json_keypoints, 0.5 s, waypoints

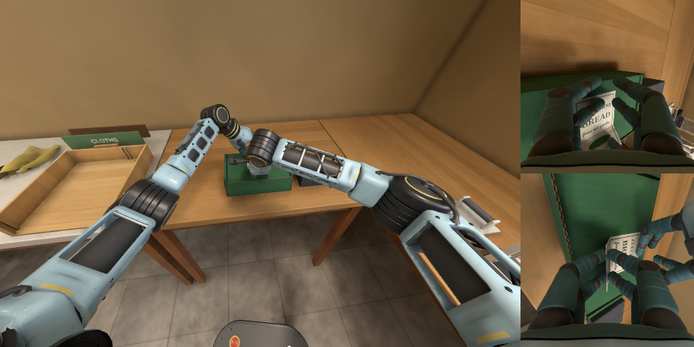R 587 51 102, 56 12 -82, 81 16 57, 0, tips 19 -5 131, 19 8 131, -19 7 130, -19 -5 130. L 691 66 102, 33 -53 -78, 16 -79 60, 14, tips 18 15 131, 19 -15 131, -19 -11 129, -19 15 131. Base. Head 4 45. Camera 135 7 528, 70 5 -71, 8 -100 0
{"right": {"points": [519.8, 37.2, 200.4, 578.5, 49.5, 96.0, 594.6, 52.8, 107.3], "thumb": [18.6, -5.1, 130.7], "index": [18.6, 7.7, 130.7], "middle": [-18.6, 7.5, 130.4], "ring": [-18.6, -5.3, 130.2]}, "left": {"points": [651.6, 129.1, 195.8, 693.4, 52.3, 111.9, 687.9, 79.1, 91.5], "thumb": [18.5, 15.0, 130.8], "index": [18.6, -15.3, 130.8], "middle": [-18.6, -11.1, 129.3], "ring": [-18.6, 14.9, 131.3]}, "base": [0.0, 0.0, 0.000], "head": [0.078, 0.784]}

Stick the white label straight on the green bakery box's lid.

{"right": {"points": [524.3, 37.4, 204.1, 574.8, 48.1, 94.0, 607.0, 54.7, 116.7], "thumb": [18.6, -20.5, 130.7], "index": [18.6, 16.7, 130.9], "middle": [-18.6, 16.0, 130.4], "ring": [-18.6, -20.2, 130.3]}, "left": {"points": [651.8, 128.8, 193.6, 693.8, 52.0, 109.7, 688.3, 78.8, 89.4], "thumb": [18.5, 15.4, 130.8], "index": [18.6, -15.9, 131.5], "middle": [-18.6, -24.6, 133.6], "ring": [-18.6, 14.5, 131.2]}, "base": [0.1, -0.1, 0.000]}
